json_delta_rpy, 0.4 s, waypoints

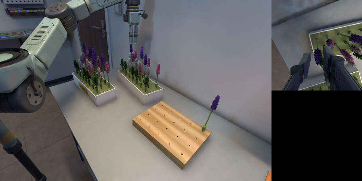R 787 213 251, 0 0 -100, -33 -95 0, 23. Base. Camera 297 -447 461, 51 64 -56, 79 -61 2

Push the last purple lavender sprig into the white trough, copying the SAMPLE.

{"arm": {"position": {"x": -4.3, "y": -31.0, "z": 37.2}}}
